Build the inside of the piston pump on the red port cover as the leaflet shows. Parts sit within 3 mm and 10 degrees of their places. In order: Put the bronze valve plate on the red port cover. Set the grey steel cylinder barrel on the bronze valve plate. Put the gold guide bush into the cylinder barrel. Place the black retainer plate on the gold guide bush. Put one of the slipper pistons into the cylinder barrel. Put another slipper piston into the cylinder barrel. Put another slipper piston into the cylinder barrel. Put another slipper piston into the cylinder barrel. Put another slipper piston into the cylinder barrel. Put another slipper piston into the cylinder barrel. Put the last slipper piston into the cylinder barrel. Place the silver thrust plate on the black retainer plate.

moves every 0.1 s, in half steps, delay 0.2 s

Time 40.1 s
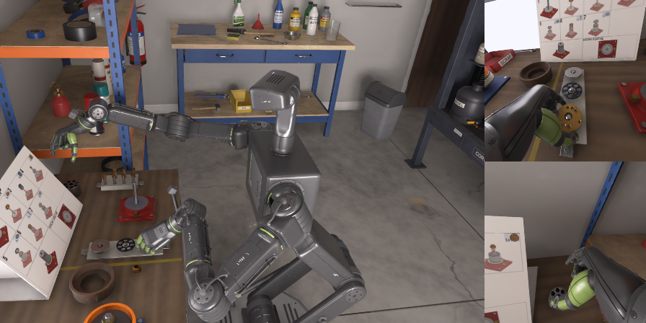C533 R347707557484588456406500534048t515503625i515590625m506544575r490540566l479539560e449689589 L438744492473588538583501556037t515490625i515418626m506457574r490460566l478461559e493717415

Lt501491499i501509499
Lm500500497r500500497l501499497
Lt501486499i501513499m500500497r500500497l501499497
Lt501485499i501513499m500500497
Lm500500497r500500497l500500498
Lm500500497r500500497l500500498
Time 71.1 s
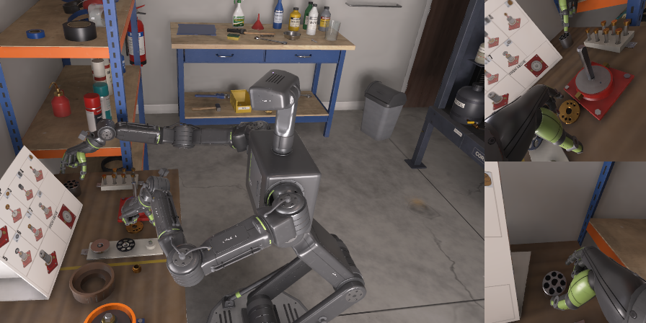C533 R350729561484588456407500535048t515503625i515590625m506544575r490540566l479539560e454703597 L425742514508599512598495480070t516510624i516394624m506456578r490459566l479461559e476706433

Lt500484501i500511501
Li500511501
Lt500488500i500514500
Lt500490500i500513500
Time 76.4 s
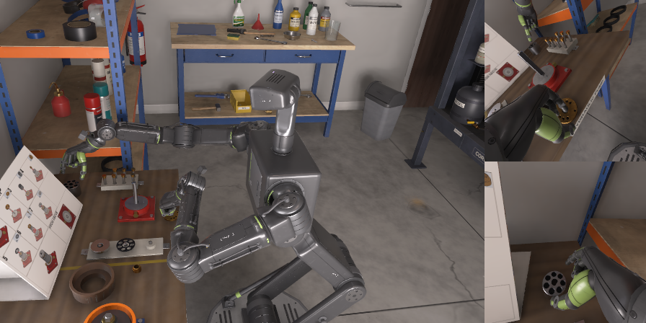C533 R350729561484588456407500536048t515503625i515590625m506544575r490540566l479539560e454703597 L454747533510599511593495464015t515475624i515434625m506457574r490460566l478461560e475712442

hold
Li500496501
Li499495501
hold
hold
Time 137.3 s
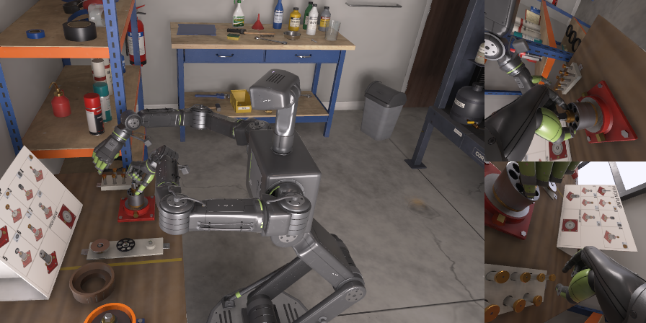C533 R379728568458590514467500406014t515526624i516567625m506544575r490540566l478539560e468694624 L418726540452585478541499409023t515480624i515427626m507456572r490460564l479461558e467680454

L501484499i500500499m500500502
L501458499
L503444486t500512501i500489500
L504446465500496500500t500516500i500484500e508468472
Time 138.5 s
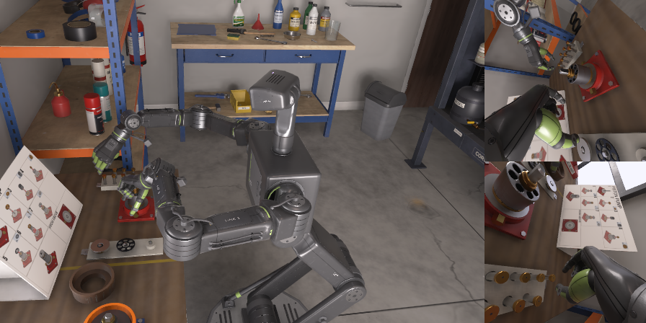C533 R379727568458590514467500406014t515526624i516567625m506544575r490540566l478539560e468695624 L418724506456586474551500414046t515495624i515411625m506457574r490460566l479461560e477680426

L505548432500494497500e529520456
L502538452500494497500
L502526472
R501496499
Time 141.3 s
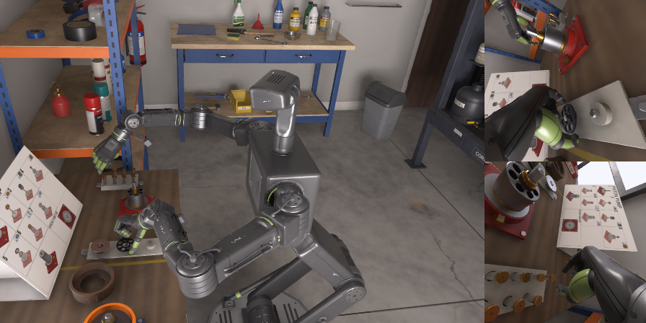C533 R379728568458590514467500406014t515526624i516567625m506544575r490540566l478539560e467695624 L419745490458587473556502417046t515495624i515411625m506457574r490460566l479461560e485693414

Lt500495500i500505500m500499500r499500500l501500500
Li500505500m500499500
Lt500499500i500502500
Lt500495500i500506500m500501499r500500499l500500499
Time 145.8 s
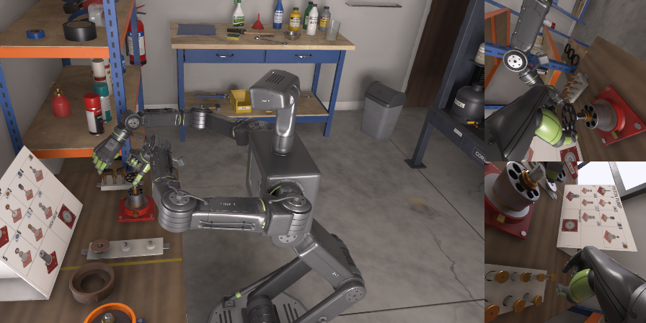C533 R379728568458590514467500406014t515526624i516567625m506544575r490540566l478539560e467695624 L418715540451586490522501402036t515488624i515419625m506455562r490457556l478458551e469675448

L503532497
L501526499
L503518500
L504512499
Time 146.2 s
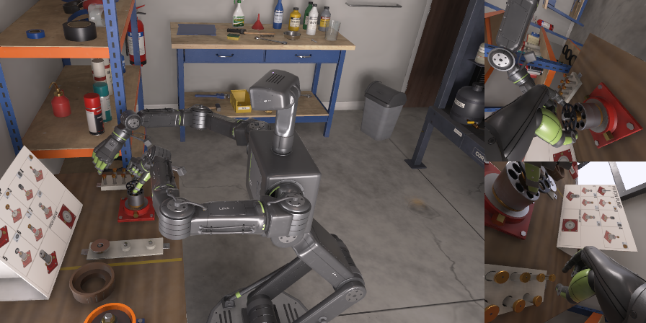C533 R379728568458590514467500406014t515526624i516567625m506544575r490540566l478539560e467695624 L418722540450586491521501402036t515488624i515419625m506455562r490457556l478458551e469680448

L503508497
L503504497
hold
hold
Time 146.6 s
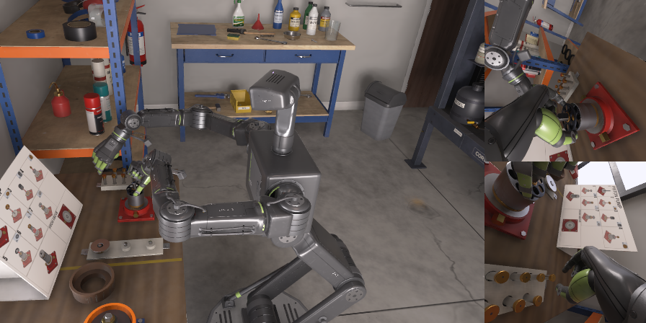C533 R379728568458590514467500406014t515526624i516567625m506544575r490540566l478539560e467695624 L418725540450586491521502402036t515488624i515419625m506455562r490457556l478458551e468681448

R503516497 Lt500494500i501506500
R503532497 Lt500501500i500501500
R503530497 L501500499t500502500i500498500
R501516499 Lt500504500i500496500
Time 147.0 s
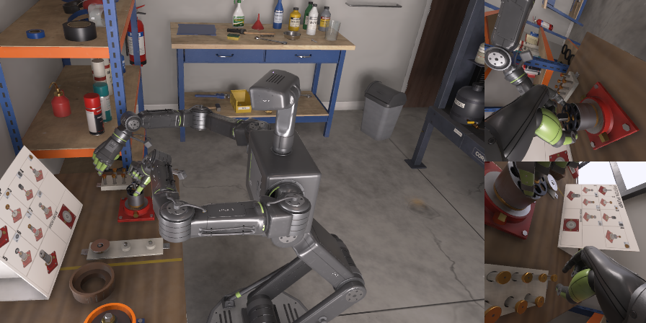C533 R379731568458590514467500406014t515526624i516567625m506544575r490540566l478539560e468696624 L418725540450586491521502402037t515489624i515418626m506455562r490457556l478458551e468681448

R501508499 Lt500507500i500493500m500501503r500501502l500501501
R503504497 Lt500506500m500501506r500503503l501503503
Lt500503500r500502506l500501504
Lm500500506r500501504l501501503
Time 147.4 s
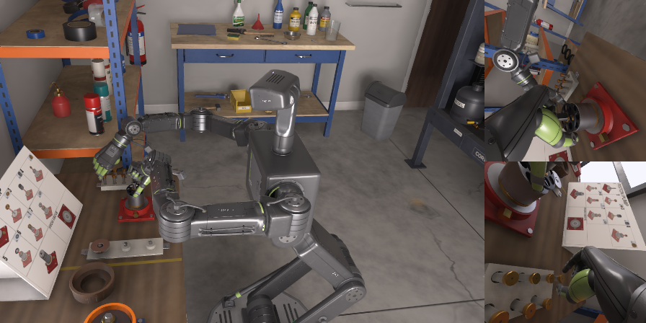C533 R378735568458590514467500406014t515526624i516567625m506544575r490540566l478539560e468697624 L418725540450586491521501402046t515495624i515412626m506456565r490459557l478459552e468682448

Rt500504500i500497500 Lm500500506r500500503l501501506
Lr500500502
Rt500504500i500497500 Lm500500503r500500502
Rt500504500i500497500 Lr500500502
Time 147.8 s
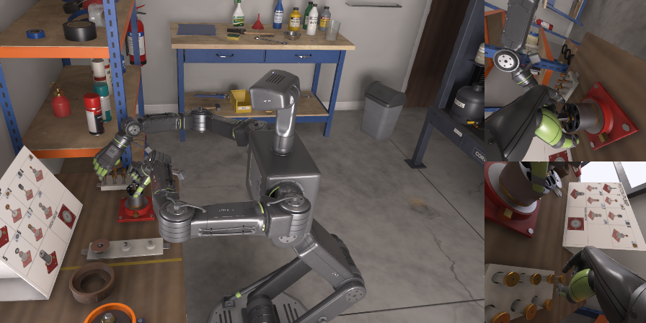C533 R379735568458590514467500406010t515529624i516565625m506543575r490540566l478539560e468697624 L418725540450586491521501402047t515496624i515411626m506456573r490460562l479461558e468682448

Ri500497500 Lm500500501r500500502
Rt500503500i500497500 Lr500500502
Rt500503500i500496500 Lr500500502
Rt500504500
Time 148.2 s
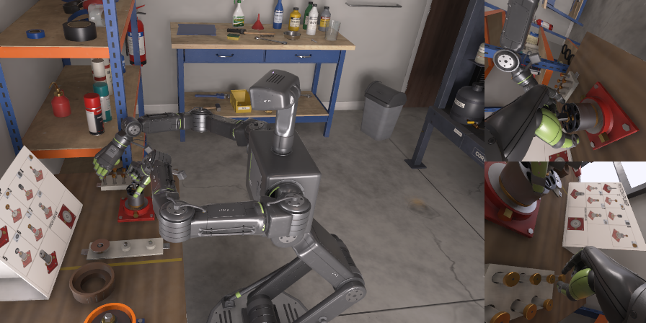C533 R379735568458590514467500406005t515533624i516563625m506543575r490540566l478539560e468697624 L418725540450586491521502402047t515496624i515411626m506456574r490460565l479461559e468682448

Rt500502499i500498499
Rt501508497i501493497m500500497r500500498l501501498
Rt501513495i502487495r500500497
Rt501514495i502487495m500500497l501501497
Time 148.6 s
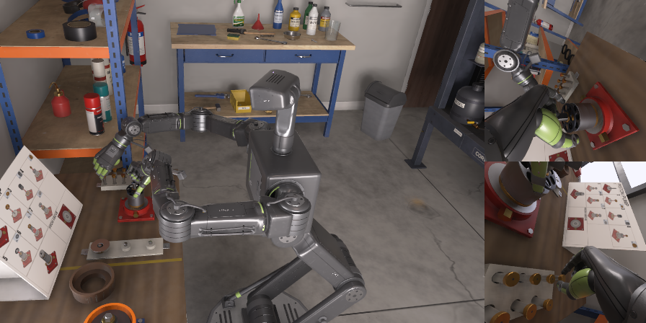C533 R379735568458590514467500406003t515534624i516561625m506544574r490540565l479539560e468697624 L418725540450586491521502402047t515496624i515411626m506456574r490460566l479461559e468682448

Ri502487496m500500497r500500497l501500497
Rm500500497r500500497
Rt501513496i502486496m500500497r500500497l500500498 Lm500501501
Ri502486495m500500497r500500497l500500498
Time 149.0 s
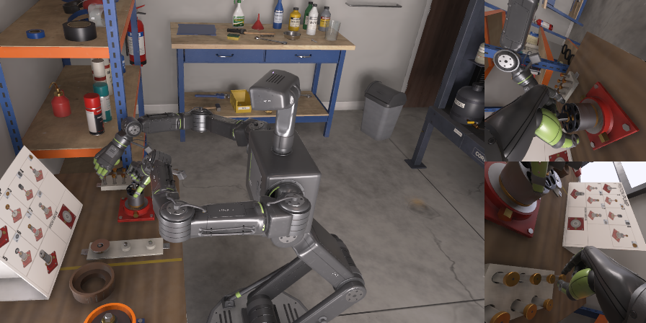C533 R379735568458590514467500406002t515535623i516561625m506544570r490540562l479540556e468697624 L418725540450586491521502402047t515496624i515411626m506456574r490460566l479461559e468681448

Rt501514496m500500497l500500498
R501494499t501515495m500500497r500501497l500501498 L503494497
R501482499m500500497l500501498 L503472497
R501466499 L503448500t500499500m500499500e501466504
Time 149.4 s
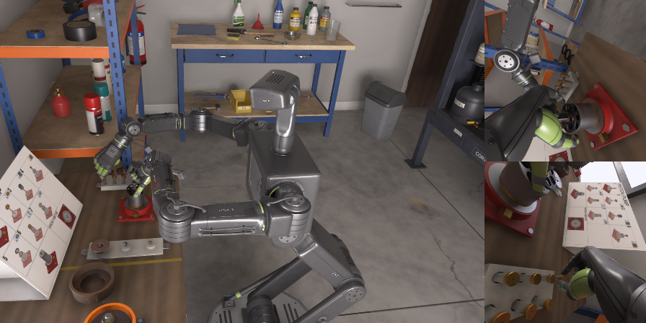C533 R379735568458590514467500406002t515535624i516560625m506544567r490540559l479540553e468697624 L418725540450586491521501402047t515496624i515411626m506457575r490460566l479461559e468681448

R504448499m500501497r499501499l500501498 L506438500504494499500t500494500i500505500m500499498r500500499l500499499
R506432497 L510444498511488497500t500499500i500499500m500499499r499500500l500500501
R507420493 L513472496517480497500t500501500i500499500l500500501
R514416486r500501499 L515496496521476495500i500498500m500500501r500500501l500500501
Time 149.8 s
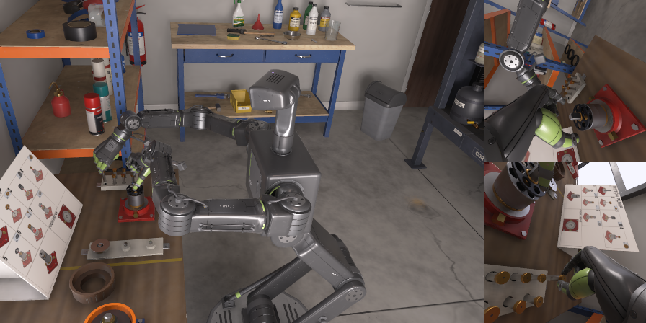C533 R379724568458590514467500406002t515535624i516560625m506545563r490541557l478541551e467694624 L418714540452587492525505403043t515493624i515413626m506456574r490460565l479461559e469675447

R531424468501496499500e493464496 L515508496523474494500
R550434451501492499500 L515510496523472494500
R563448441500490500500 L515510496521474495500
R568458438500490500500 L517510497521474495500
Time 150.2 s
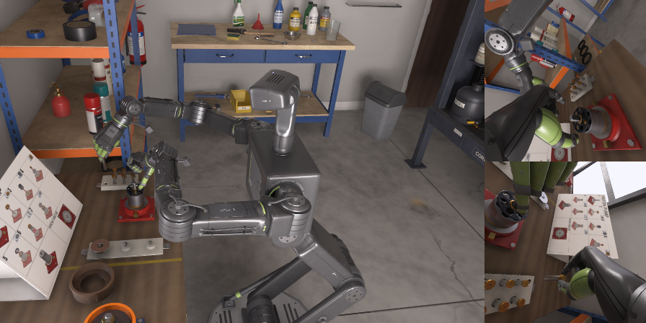C533 R385708561458590514470500405002t515535624i516560625m506545563r490542556l478542551e466687623 L422715539457590497544519412046t515495624i515411626m506456574r490460566l479461560e469679444

R570470434500488500500 L517512497521474498500
R571480430500488500500 L517512494521474501500
R570490431499490499500 L517514494521472501500
R566496438499492499500 L518514495521472504500
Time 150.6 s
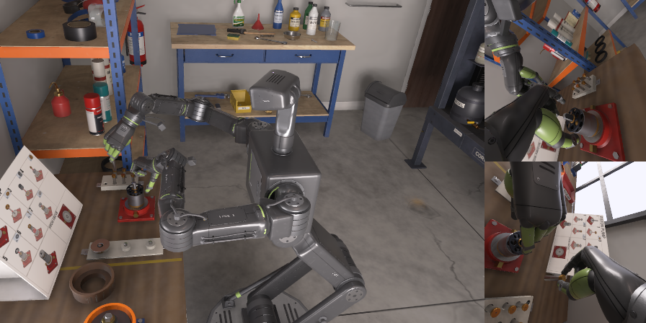C533 R400702547456589510478500402002t515535624i516560625m506545563r490542556l478542551e465685623 L425717539458591504560531427046t515495624i515411626m506456574r490460566l479461560e470687442

R552500453500494500500 L518514498521474507500
R536500466500496500500 L518514498521474507500
R520498483 L520514497521474507500e504540510
R508498494500498500500 L518514495521474507500
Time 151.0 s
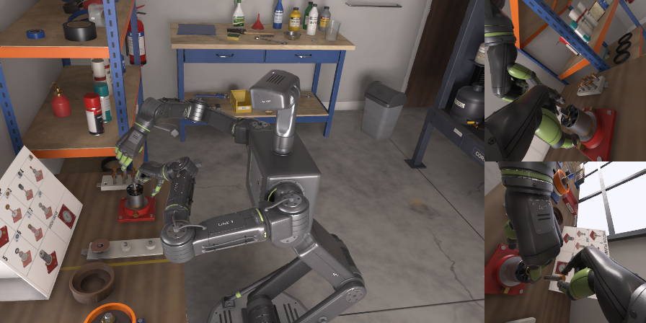C533 R412702537456590508483500401002t515535624i516560625m506545563r490542556l478542551e464685621 L428721539453588510572544447046t515495624i515411626m506456574r490460566l479461560e470697443

L517514497520474505500
R501498499 L517512497520476505500
L514508497514482505500
L511506497510488504500
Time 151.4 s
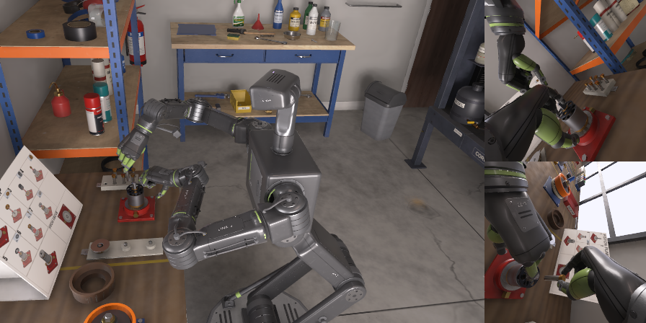C533 R412702536456590508484500401002t515535624i516560625m506545563r490542556l478542551e464685621 L431724538447584515578554470046t515495624i515411626m506456574r490460566l479461560e472706447

L507502498506494503500
hold
hold
hold
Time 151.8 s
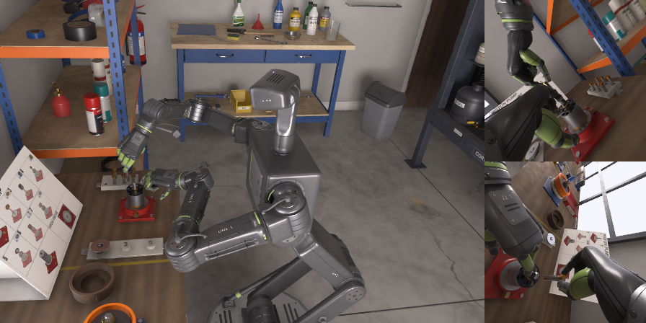C533 R412702536456590507484500401002t515535624i516560625m506545563r490542556l478542551e464685620 L432725538445582516579557477046t515495624i515411626m506456574r490460566l479461560e473709448

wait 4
R504516499497500503500 L503510500
R506534500494500503500 L503520500
R504534501494500503500 L503514500
R503524500
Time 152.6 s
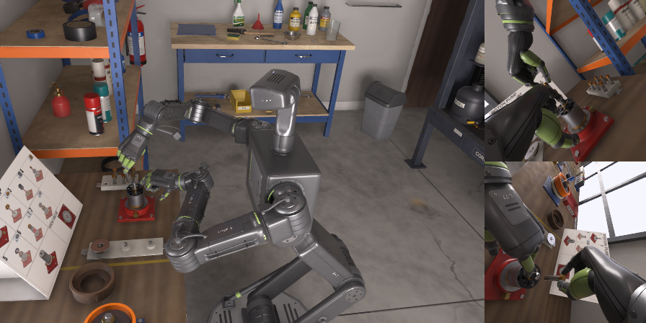C533 R413706536455589506484498401002t515535624i516560625m506545563r490542556l478542551e465687622 L433727539445582516579557477046t515495624i515411626m506456574r490460566l479461560e473711448

R504520499
R503520497
R501518499
R503518500
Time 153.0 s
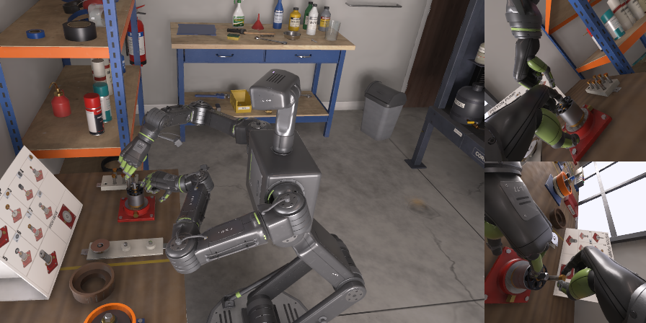C533 R413711536454589504484496401002t515535624i516560625m506545563r490542556l478542551e466690624 L433727539445582516579557477046t515495624i515411626m506456574r490460566l479461560e473711448

R503516500
R501514499
R503508497
R503506497
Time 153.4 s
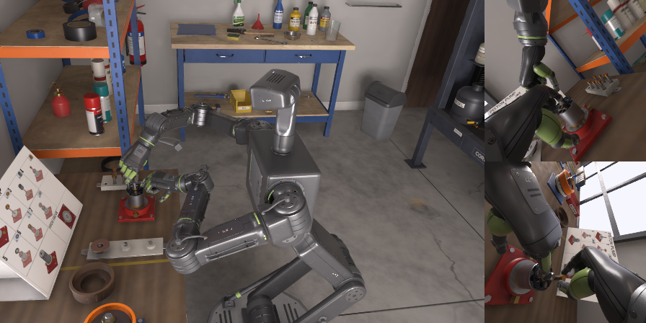C533 R412715536454589504484496401002t515535624i516560625m506545563r490542556l478542551e467691624 L433727539445582516579557477046t515495624i515411626m506456574r490460566l479461560e473711448

hold
Rt503514495r500501500
hold
hold
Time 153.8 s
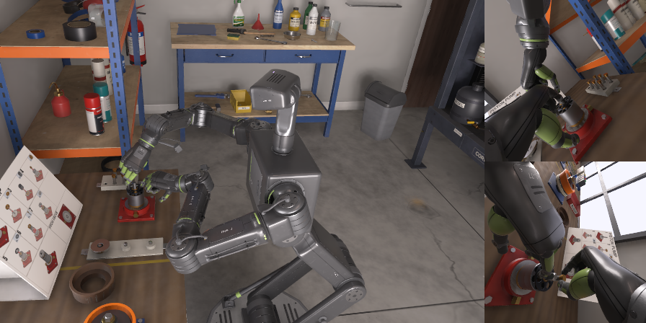C533 R413716536454589504484496401002t514535624i516560625m506545563r490542556l478542551e467692624 L433727539445582516579557477046t515495624i515411626m506456574r490460566l479461560e473711448

Rt501507498i501493498
R503500500t499500500i500499500r500499500
Rt500498500i500502500
Rt500496500i500504500
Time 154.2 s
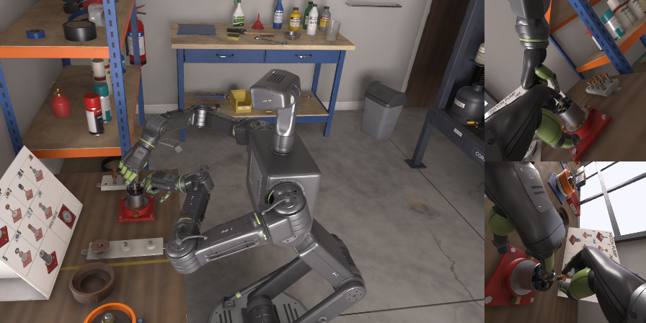C533 R413716536454589504484496401003t514534624i515561625m506545563r490543556l478542551e467692624 L433727539445582516579557477046t515495624i515411626m506456574r490460566l479461560e473711448

hold
hold
Rt501497500m500499505r500500503l500500503
Rm500499506r500499504l500499503
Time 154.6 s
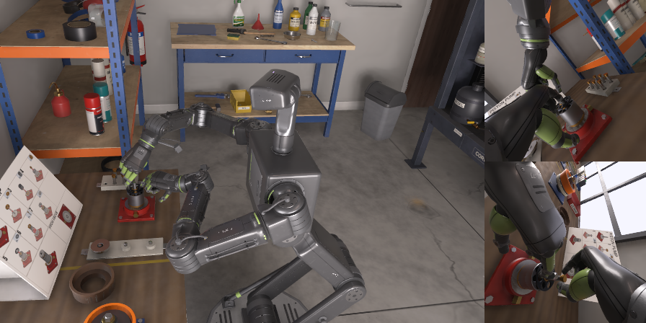C533 R413717536455589504484496401009t514531624i515565625m506545563r490542556l478541551e467692624 L432727539445582516579557477046t515495624i515411626m506456574r490460566l479461560e473711448

R503488497i500501500r500499507l501498506
R501472499m500498504l500499504e499486501
R501468504500500494500t500499500m500498504r500499504l500500503e497480500
R502478516498500482500t500499501m500499504r500500502l500500502 Le497494500
R499488521498500473500r500500502
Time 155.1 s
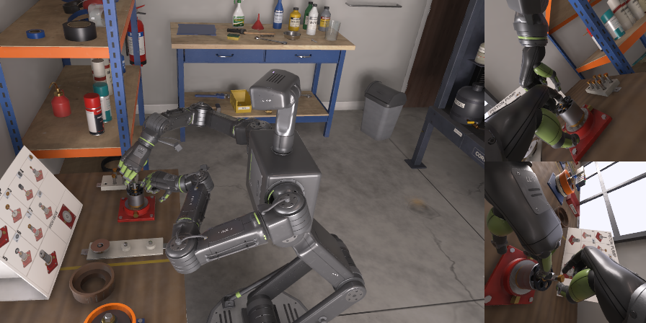C533 R413713537455589504484496401010t515529624i516566625m507543569r490541563l478540557e467689624 L433727539445582516579557477046t515495624i515411626m506456574r490460566l479461560e473711448

R497492517498500470500
R497500509498500470500m500501501l500500501
R499506501498500470500m500501501r500500501
R500514500500500477500m500501501 L503498497
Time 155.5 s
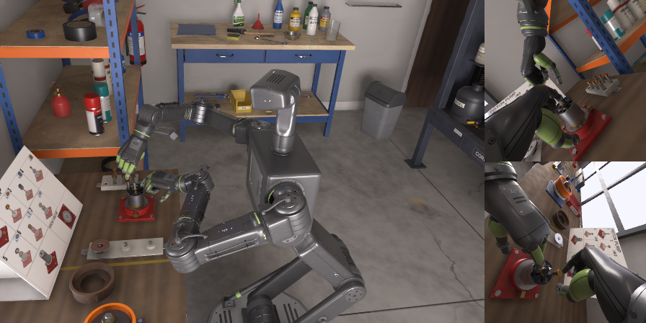C533 R413711541474596503483498401011t515528625i516566625m507542573r490541565l478540558e465688622 L433727539445582516579557477046t515495624i515411626m506456574r490460566l479461560e473710448

R501522499m500501501l501499501
R503528500
R503530500i499500501
R501530501
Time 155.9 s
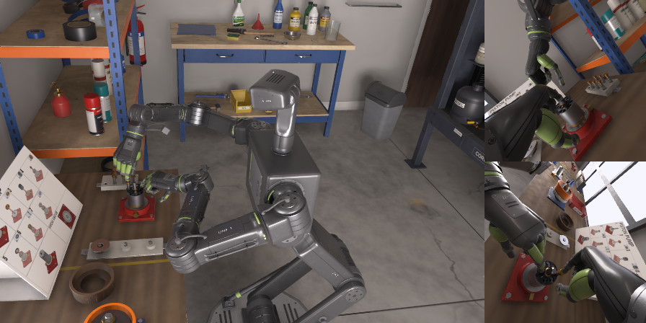C533 R413715541486599502483500401012t515528625i516566625m507543574r490541566l479539559e464690621 L433727538445582516579557477046t515495624i515411626m506456574r490460566l479461560e473710448

R500532500
R501526499
R503516500i500502500
hold
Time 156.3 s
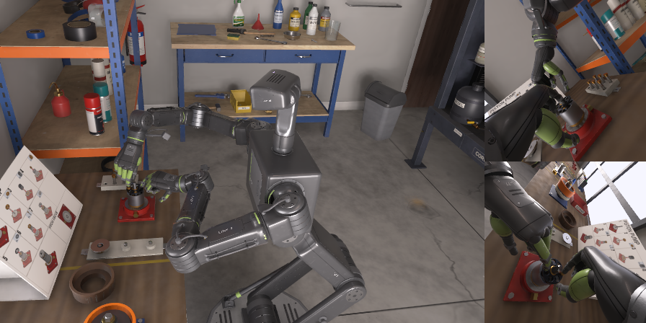C533 R412720540486599501483499401011t515528625i515564625m507544574r490540566l479539560e465692621 L433727539445582516579557477046t515495624i515411626m506456574r490460566l479461560e473710448

hold
Ri499504501
R500500503 L504496499
R499476504i499505501 L507490498
R486468517503506506500t500499500i499505501 L510482498
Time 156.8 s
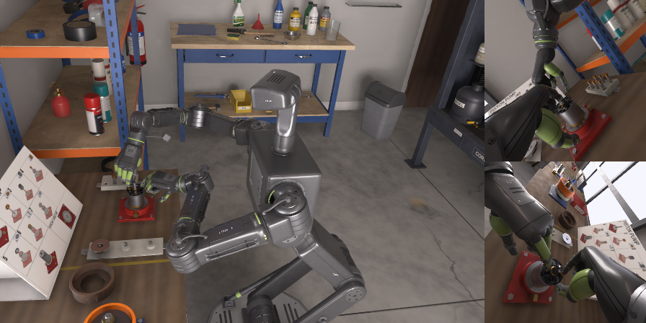C533 R413720541486599501483499401011t515528625i515564625m507544574r490540566l479539560e465692621 L433728538445582516579557477046t515495624i515411626m506456574r490460566l479461560e473710448

R468480541506516514500i500501500 L511478497
R454504561509524520500 L504476487496504499500
R446520567507526521500 L485470472490510493500
R443528567506524523500i500499500 L468470455484516490500
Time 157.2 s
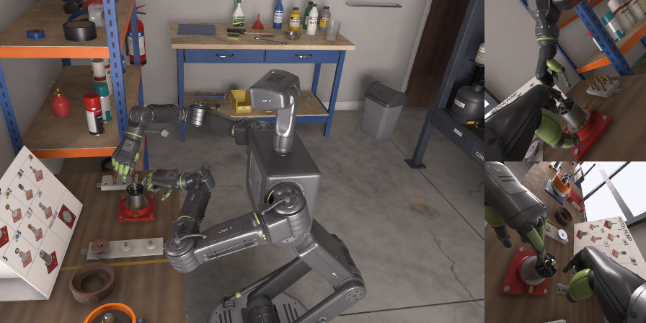C533 R407716547480598506475501403014t515527625i515569626m507544574r490540566l479539560e467690624 L434724538445582516579557476046t515495624i515411626m506456574r490460566l479461560e472708447

R442532566509524523500e522504521 L458472440479520488500e506438433
R450534560509522520500 L454474430477522489500
R461534549507518515500 L452480429476524490500
R475538531504512510500 L454490430476524490500
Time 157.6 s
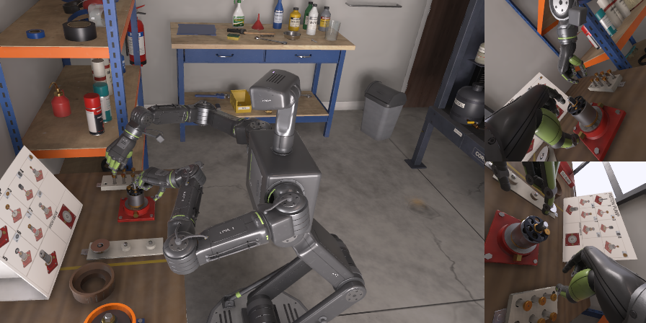C533 R393723563467593516457500410014t515527625i515568626m507544574r490540566l479539560e471691629 L427719527453588510579546459046t515495624i515411626m506456574r490460566l479461560e474696433

R489538514503506506500 L451494430474524492500
R499530504 L452498429474524492500
R501520499 L454502430474524492500
R501512499 L455512431473524493500
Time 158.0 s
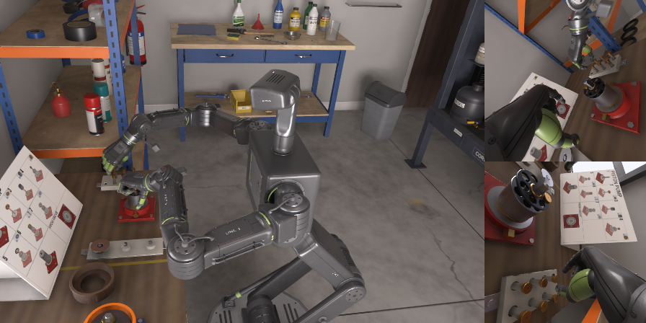C533 R387732569463590521450500413014t515527625i515567626m507544574r490540566l479539560e473694630 L415717512460592500572531438046t515495624i515411626m506456574r490460566l479461560e478687423

R504506499 L457526436473524496500
R504502499e500500500 L461542440473524496500e503492497
L467556445473522499500
L473556457477520500500
